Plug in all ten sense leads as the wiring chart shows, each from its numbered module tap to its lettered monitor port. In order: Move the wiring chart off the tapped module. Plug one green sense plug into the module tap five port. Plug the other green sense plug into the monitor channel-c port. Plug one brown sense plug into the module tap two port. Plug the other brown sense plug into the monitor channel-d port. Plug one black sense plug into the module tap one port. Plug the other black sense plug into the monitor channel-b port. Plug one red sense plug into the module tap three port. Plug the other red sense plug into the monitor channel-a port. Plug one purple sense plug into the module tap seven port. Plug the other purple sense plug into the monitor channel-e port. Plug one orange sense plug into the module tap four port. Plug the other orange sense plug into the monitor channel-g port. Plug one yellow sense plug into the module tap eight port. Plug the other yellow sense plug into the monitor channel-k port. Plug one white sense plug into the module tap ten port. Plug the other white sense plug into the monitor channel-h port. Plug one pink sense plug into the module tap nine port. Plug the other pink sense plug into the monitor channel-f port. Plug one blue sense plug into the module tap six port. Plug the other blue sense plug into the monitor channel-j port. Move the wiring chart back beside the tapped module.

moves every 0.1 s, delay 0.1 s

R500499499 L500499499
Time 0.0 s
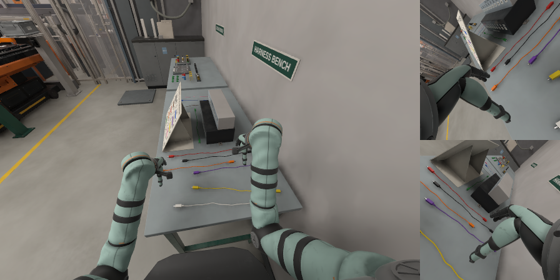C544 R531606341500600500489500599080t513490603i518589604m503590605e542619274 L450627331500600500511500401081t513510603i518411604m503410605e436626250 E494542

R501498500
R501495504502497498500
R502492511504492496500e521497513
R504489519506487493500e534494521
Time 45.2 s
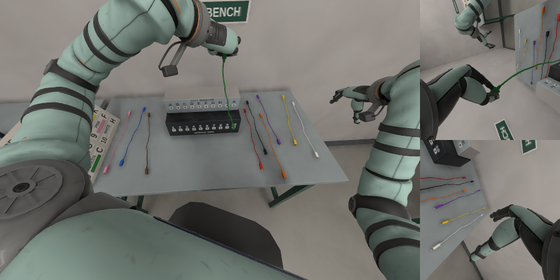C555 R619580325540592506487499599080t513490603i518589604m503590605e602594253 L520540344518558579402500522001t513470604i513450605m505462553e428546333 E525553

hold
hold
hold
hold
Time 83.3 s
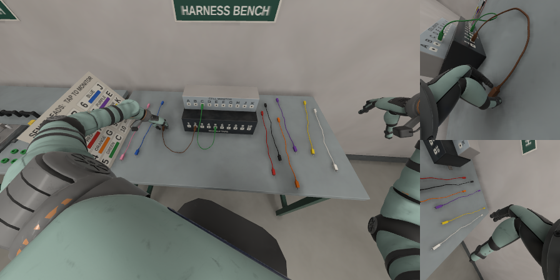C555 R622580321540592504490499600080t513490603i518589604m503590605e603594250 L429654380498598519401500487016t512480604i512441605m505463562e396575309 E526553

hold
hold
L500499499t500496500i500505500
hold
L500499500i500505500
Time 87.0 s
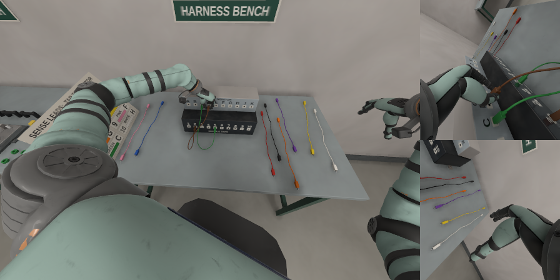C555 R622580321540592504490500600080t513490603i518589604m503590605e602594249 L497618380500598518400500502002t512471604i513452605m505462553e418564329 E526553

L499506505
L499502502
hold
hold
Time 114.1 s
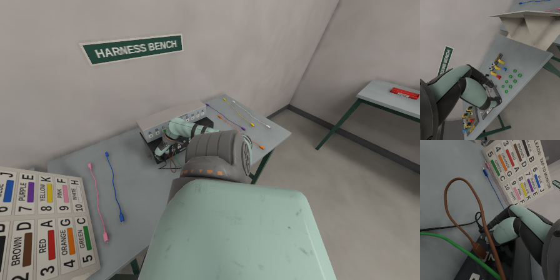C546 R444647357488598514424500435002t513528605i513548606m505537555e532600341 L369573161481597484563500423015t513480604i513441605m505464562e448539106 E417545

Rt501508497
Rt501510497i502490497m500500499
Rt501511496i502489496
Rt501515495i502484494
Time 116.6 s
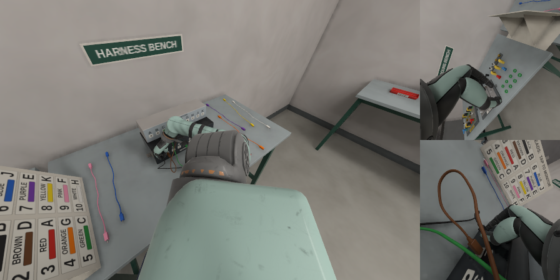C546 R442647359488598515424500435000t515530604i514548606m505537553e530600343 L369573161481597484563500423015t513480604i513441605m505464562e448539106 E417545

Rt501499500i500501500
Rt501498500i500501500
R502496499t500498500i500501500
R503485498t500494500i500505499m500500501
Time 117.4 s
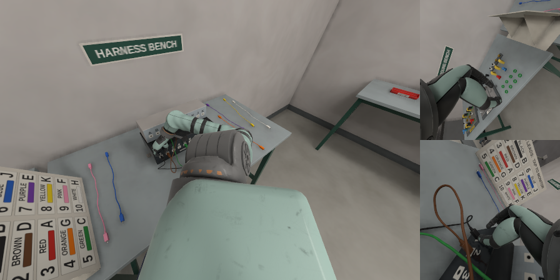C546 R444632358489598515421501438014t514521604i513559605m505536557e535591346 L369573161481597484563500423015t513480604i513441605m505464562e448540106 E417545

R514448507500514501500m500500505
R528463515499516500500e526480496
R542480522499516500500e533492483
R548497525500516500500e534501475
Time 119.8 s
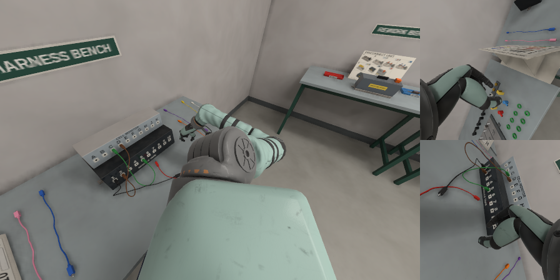C546 R474630374497598520401500487015t513520604i513559605m505536562e559592328 L369573161481597484563500423015t513480604i513441605m505464562e446539107 E417545

B490488465
B495493481
hold
hold
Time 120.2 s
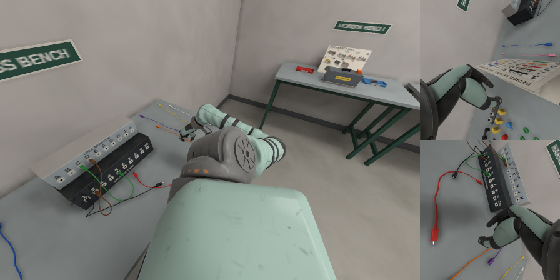C546 R474630374497598520401500487015t513520604i513559605m505536562e555592328 L368572161480597484563500423015t513480604i513441605m505464562e447539105 E417545

hold
L500499500
hold
hold
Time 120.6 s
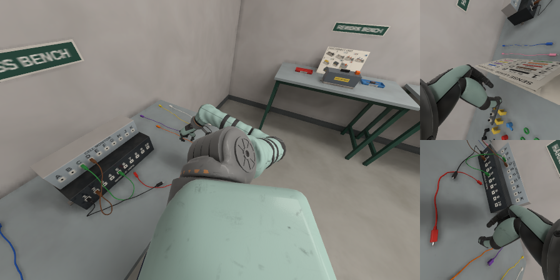C546 R475630375497598520401500487015t513520604i513559605m505536562e557592329 L369573161481597484563500423015t513480604i513441605m505464562e448539106 E417545

E508502
E530505
E561511
E594516
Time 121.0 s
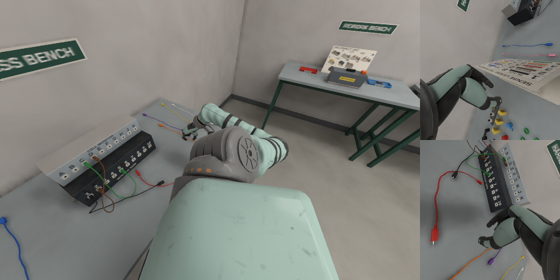C547 R485630376499598520400500494015t513520604i513559605m505536562e563592325 L364572171480597485558500418015t513480604i513441605m505464562e439539110 E421546

E619521
E633523
E633523
E619520
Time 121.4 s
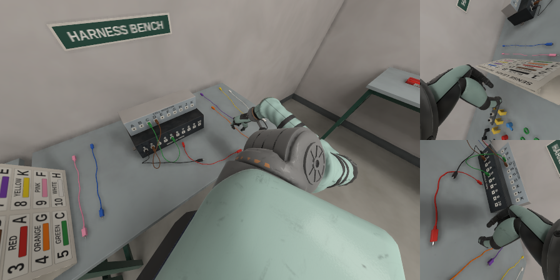C553 R560628366509598518410500544015t513520604i513559605m505536562e603590282 L354570247475597497510500400015t513480604i513441605m505464562e389537157 E450551

E592515
E557509
hold
hold
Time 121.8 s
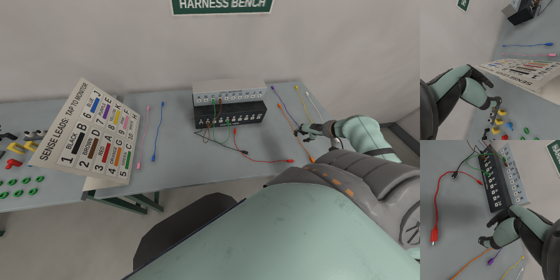C557 R608626333515598513434500575015t513520604i513559605m505536562e615588240 L372569303476597507471500404015t513480604i513441605m505464562e369536206 E473555

hold
hold
hold
hold
R488499499500506500500
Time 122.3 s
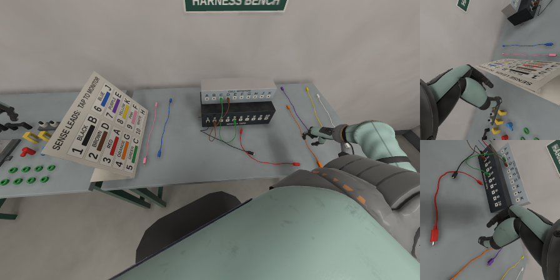C557 R609626332515598513435500576015t513520604i513559605m505536562e615588239 L372569304476597507470500405015t513480604i513441605m505464562e369535208 E474555

R475499499500513500500
R464499498500518500500e489514496
R455499498500523500500e483523500
R452501499500525500500e476532508
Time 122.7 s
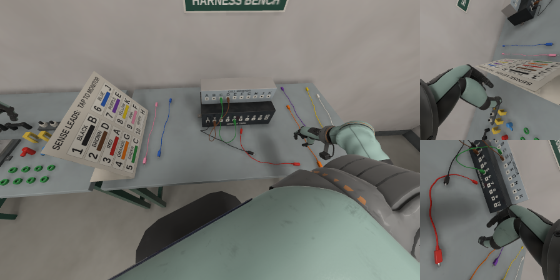C557 R591627331519598507462501592015t513520604i513559605m505536562e610595237 L372569304476597507470500405015t513480604i513441605m505464562e369535208 E474555

R451504500500526500500e468538515
R452508502500527501500e459542520
R453511503500527501500e448543522
R454515504500526500500e439541521
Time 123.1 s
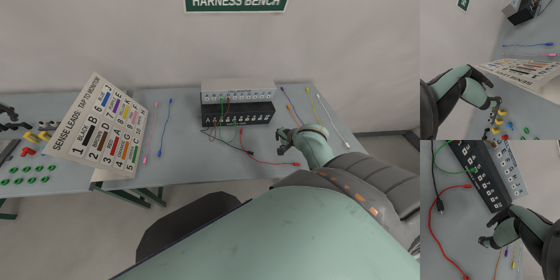C557 R572631331520598500497500600015t513520604i513559605m505536562e592613245 L372569304476597507470500405015t513480604i513441605m505464562e369536208 E474555

R455517504500525500500e442531520
R458519503500524500500e458519520
R464520503500521500500e474510520
R479520502500513500500e494503514
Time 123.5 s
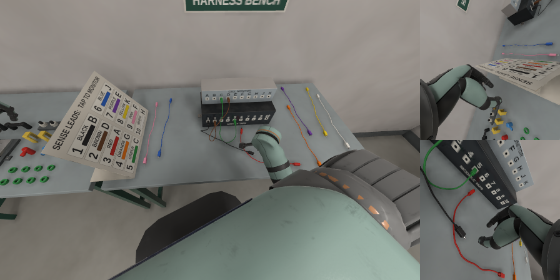C557 R554639333519598493533500594015t513520604i513559605m505536562e573623253 L373569304476597507470500405015t513480604i513441605m505464562e370535208 E474555

R494518500e507498505
R501512499e508498500
R502505499
R501501500
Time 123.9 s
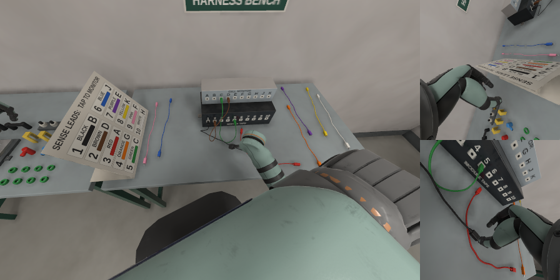C557 R552645333519598493537500593015t513520604i513559605m505536562e575622255 L373569304476597507470500405015t513480604i513441605m505464562e369535207 E474555

hold
hold
hold
hold
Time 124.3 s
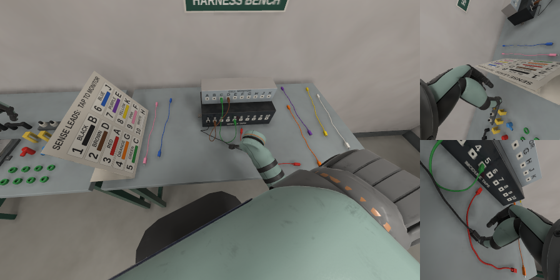C557 R552645333519598493537500593015t513520604i513559605m505536562e575622255 L373569304476597507470500405015t513480604i513441605m505464562e370535208 E474555

hold
R502499499
R503499499
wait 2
R495504501500501500500t500502500
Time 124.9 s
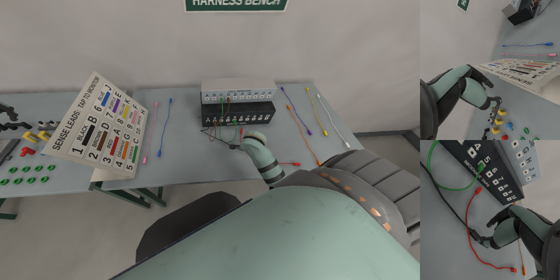C557 R553645333519598493537500593015t513520604i513559605m505536562e576622254 L372569304476597507470500405015t513480604i513441605m505464562e370535208 E474555

R490510502t500504500i500497500
R491512502
R494512502
R498511501i500497500
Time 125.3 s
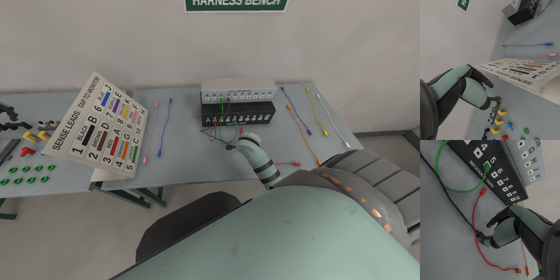C557 R549650334519598492537500593010t513524604i513557605m505536562e574622256 L373569304476597507470500405015t513480604i513441605m505464562e370535208 E474555

R501510499t500507498i500494499
R506505497t500501500i499500500
R510500496t500504499i500497499
R510499495t501513496i502487496m500500498e511496496
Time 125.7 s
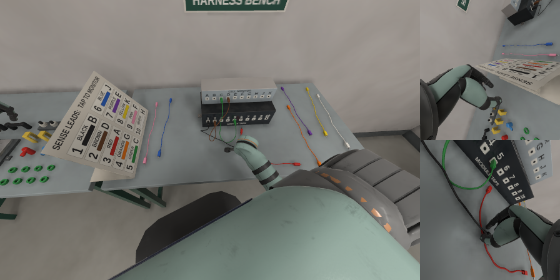C557 R550654334519598492537500593005t513527604i513554605m505536562e576622254 L373569304476597507470500405015t513480604i513441605m505464562e370535207 E474555

R509499496t500500501i500499500m500501500
R507499497t501508498i501492498m500500499
Rt500493502i499504502m500500501
R502499499t499492501i499504501m500500501
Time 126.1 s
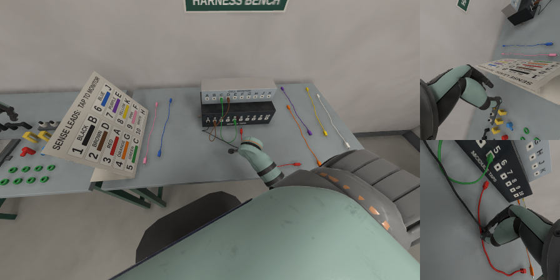C557 R553654332519598492537500593001t513530604i513551604m505536561e579621253 L372569304476597507470500405015t513480604i513441605m505464562e370535208 E474555

Rt499491501i499505501
Rt499492501i499502500
hold
Ri500499500
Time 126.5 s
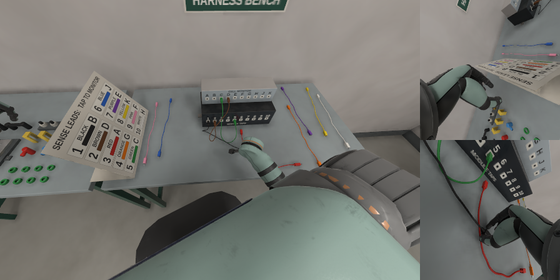C557 R553654332519598492537500593010t512523604i512555605m505537562e579621253 L372569304476597507470500405015t513480604i513441605m505464562e370535208 E474555

R501500499
hold
hold
R502500499500501500500t500498501
R503501499501502500500
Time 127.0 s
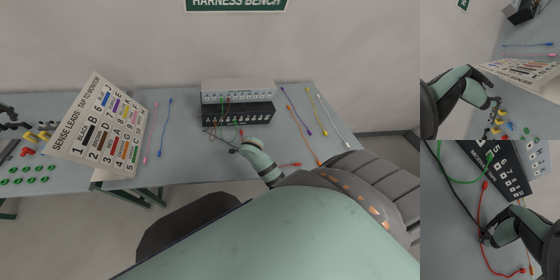C557 R553654332519598492538500593010t512523605i513555605m505537562e579621253 L373569304476597507470500405015t513480604i513441605m505464562e370535208 E474555

R503501499501502500500t500498501
Rt500499500
hold
hold
R504501498t500504500i500496500
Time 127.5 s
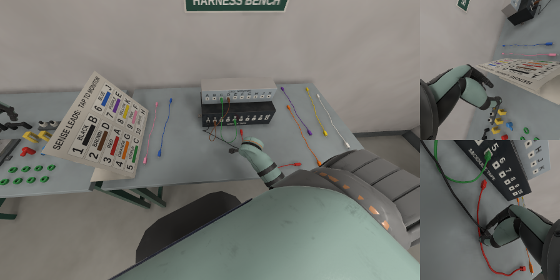C557 R554654332518598492540500592010t513523604i513555605m505537562e579621253 L373569304476597507470500405015t513480604i513441605m505464562e370535208 E474555

R505501496500501500500t500505500i501495500
Ri501495500
Rt499504500i501494500
Rt499504500
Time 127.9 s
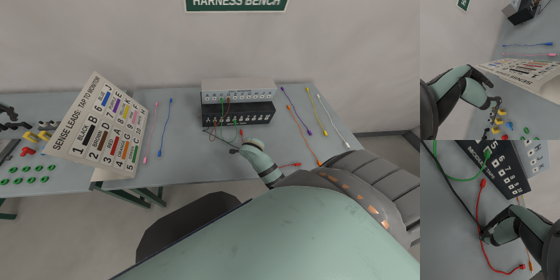C557 R554654331518598492540500592003t514527605i513550606m505537562e579621252 L373569304476597508470500405015t513480604i513441605m505464562e370535208 E474555

Rt499501500i500498500
Rt499506498i501493498
R503500499t500511497i502489496m500500497
R503492499
R502484500
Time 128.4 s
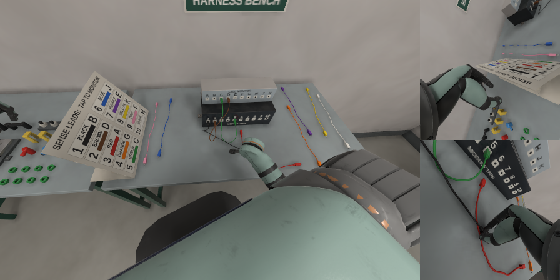C557 R554653331518598492540500591001t514528605i514548606m505537561e578621252 L373569304476597507470500405015t513480604i513441605m505464562e370535208 E474555

R501480500t500510497m500500497
R501481499
R500488499m500500497e499500502
Re502499502
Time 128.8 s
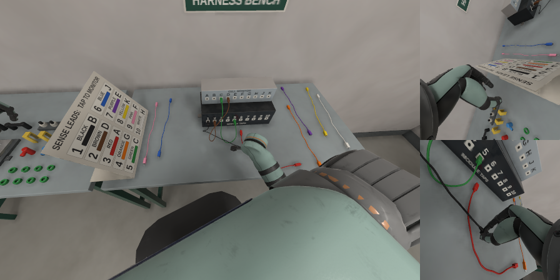C557 R554646331518598492540500592001t513528605i514548606m505537557e576622252 L372569304476597507470500405015t513480604i513441605m505464562e370535208 E474555

Rm500500497
hold
R499498499500499500500t500511497i501489496m500500498
R488495498500493500500t501514495i502485494m500501498
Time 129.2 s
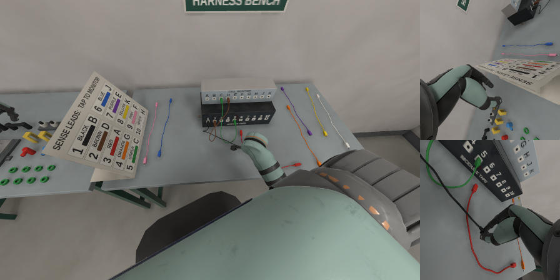C557 R554646331518598492540500592001t513528605i514548606m505537555e576622252 L372569304476597507470500405015t513480604i513441605m505464562e369536208 E474555

R474492496500487500500t501515495
R461488494500480500500
R451485493500475500500e499502514
R447484492500473501500e496502519
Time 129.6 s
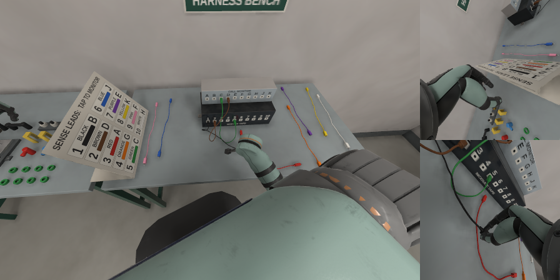C557 R540642329520598497517499599001t513529605i514548606m505538553e575622256 L372569304476597507470500405015t513480604i513441605m505464562e369536208 E474555

R446484492500472501500e490503521
R446484492499472501500e486504523
R446484492499472501500e483503526
R450484496500472501500e483501530
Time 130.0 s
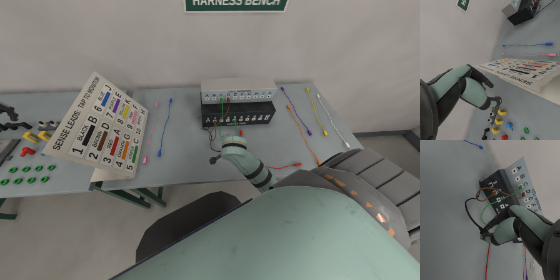C557 R513634325520598507470500595001t513529605i514548606m505538553e569624266 L372569304476597507470500405015t513480604i513441605m505464562e370535208 E474555

R456483501500472501500e486498533
R468483512499471501500e495493539
R481484523499471501500e506487545
R495484535499472501500
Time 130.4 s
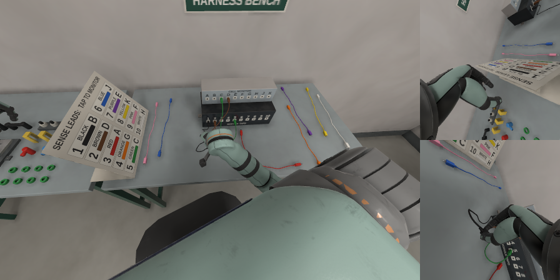C557 R499629329516598513436500577001t512529605i515548606m505538553e566621283 L373569304476597508470500405015t513480604i513441605m505464562e370535208 E474555

R506484546499472501500
R512483552500472501500t503514495
R516482554500472501500
R516482554500472501500e512469536
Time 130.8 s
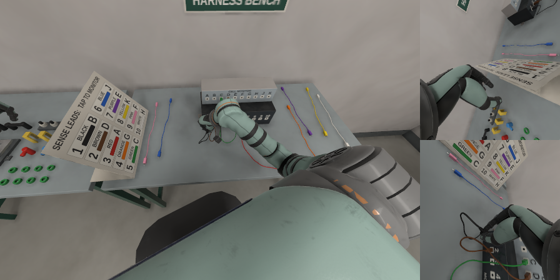C557 R501622352509598518408502538001t513529605i515548606m505538553e576608303 L373569304476597507470500405015t513480604i513441605m505464562e370535207 E474555

R515481554500473502500e501472533
R514483548500476501500e495474530
R512487541500480501500e490478526
R508495530500487501500
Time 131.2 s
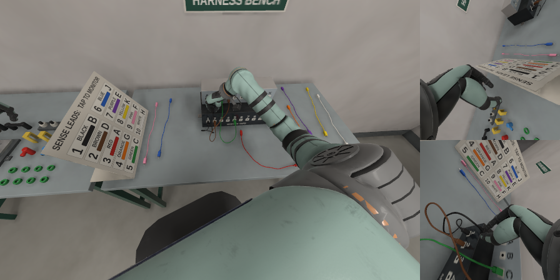C557 R506615374500598519400500502001t513529604i515548606m505538553e574596317 L373569304476597507470500405015t513480604i513441605m505464562e370535207 E474555

R504503519501493500500
R502506512
R500507508
R500505505
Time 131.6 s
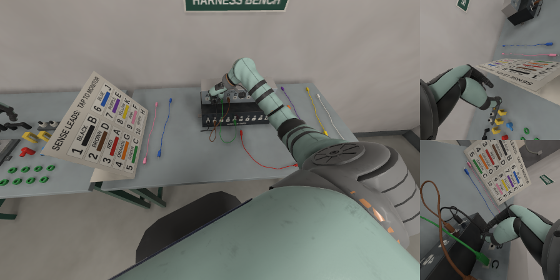C557 R507618381499598519400500495001t513529604i515548606m505538553e571594319 L373569304476597507470500405015t513480604i513441605m505464562e370535207 E474555

hold
R501499500
hold
hold
hold
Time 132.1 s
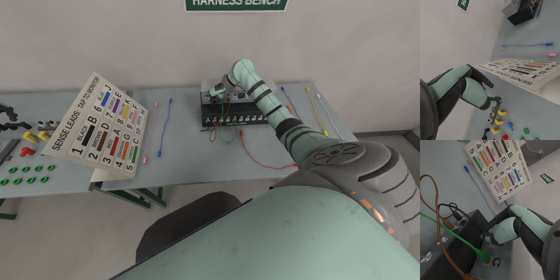C557 R507619382499598520400500495001t513529604i515548606m505538553e570595320 L373569304476597507470500405015t513480604i513441605m505464562e370535207 E474555

R500499499
R500499501500501500500
R500499504501504500500
R501499506501505500500
R501499506
